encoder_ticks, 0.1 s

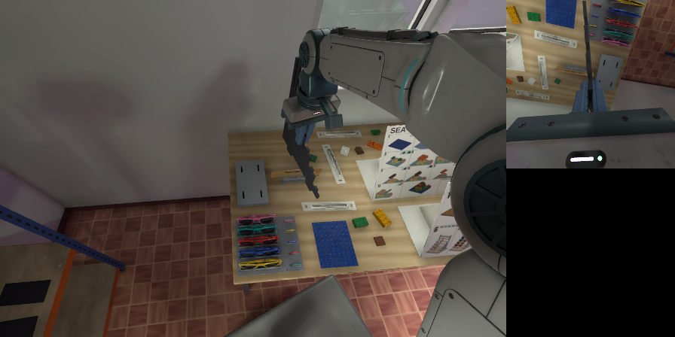R joints -62 26 12 90 -6 65 -8, 235 503 411, 0 0 -100, -99 11 0, 6. Torso joints 596. Base. Head 63 57. Camera -45 213 871, 24 48 -84, 89 -45 0
1344,2345,2187,3068,1982,2784,1956,6,596,0,0,2048,2769,2699

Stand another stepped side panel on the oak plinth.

1360,2315,2191,3064,1990,2823,1935,0,596,0,0,2048,2769,2699
